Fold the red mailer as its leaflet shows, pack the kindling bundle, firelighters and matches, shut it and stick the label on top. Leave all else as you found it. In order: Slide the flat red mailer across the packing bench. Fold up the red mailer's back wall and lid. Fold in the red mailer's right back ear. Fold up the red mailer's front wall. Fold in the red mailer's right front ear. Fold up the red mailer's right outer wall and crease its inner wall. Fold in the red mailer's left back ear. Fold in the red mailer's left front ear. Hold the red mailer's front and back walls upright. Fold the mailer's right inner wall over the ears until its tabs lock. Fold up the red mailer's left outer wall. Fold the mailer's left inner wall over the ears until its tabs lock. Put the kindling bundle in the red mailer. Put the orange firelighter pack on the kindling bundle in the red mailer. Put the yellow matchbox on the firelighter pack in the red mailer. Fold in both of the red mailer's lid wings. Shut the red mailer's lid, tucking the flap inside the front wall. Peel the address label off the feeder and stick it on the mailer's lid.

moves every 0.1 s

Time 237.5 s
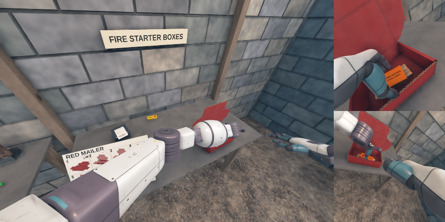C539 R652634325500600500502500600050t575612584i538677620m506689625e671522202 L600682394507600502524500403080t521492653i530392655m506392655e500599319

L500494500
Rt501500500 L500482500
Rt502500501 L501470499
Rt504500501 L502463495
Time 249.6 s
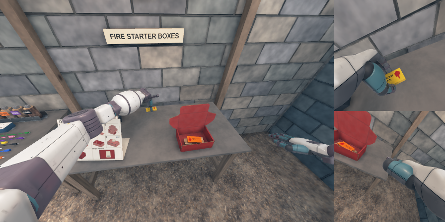C539 R652634325500600500502500600050t575612584i538677620m506689625e671522201 L461661463513599504528500404042t521475653i530412655m505412655e413586332

B497459518
Rt499500500 B497460517
B497461517
B497461517
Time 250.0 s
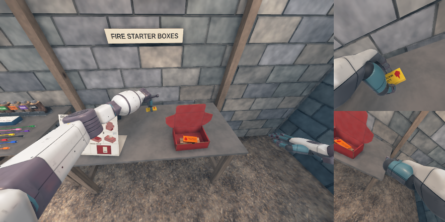C539 R652634325500600500502500600050t575612584i538677620m506689625e671522201 L461661463513599504528500404042t521475653i530412655m505412655e413586332

Rt501500500 B497461517
Rt502500501 B496462516
Rt503500501 B496464516
B497465515
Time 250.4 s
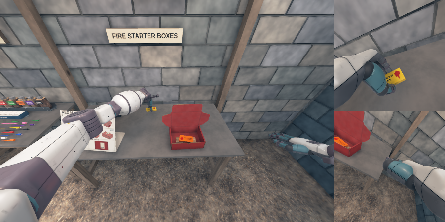C539 R652634325500600500502500600050t577612585i538677620m506689625e671522202 L461661463513599504528500404042t521475653i530412655m505412655e412586332

Rt498500500 Lt499488498i500508498m501505498 B497466515
B497467514
B498468514
Rt501500500 B498469513
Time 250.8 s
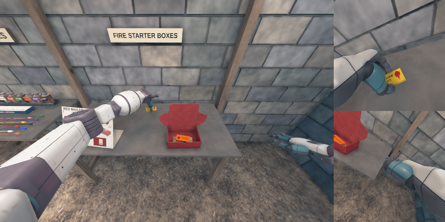C539 R652634325500600500502500600050t575613585i538677620m506689625e671522202 L461661463513599504528500404042t520475653i530413655m506412654e413586332

Rt502500500 B497471513
Rt504500500 B497473512
B498475511
Rt498499499 B498476510
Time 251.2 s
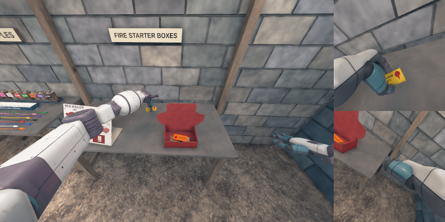C539 R652634325500600500502500600050t578613585i538677620m506689625e671522202 L461660463513599504528500404042t520475653i530413655m506412654e413586332

B498478509
B498480509
B498482508
Rt502501501 Lt502488498m500505498 B498484507
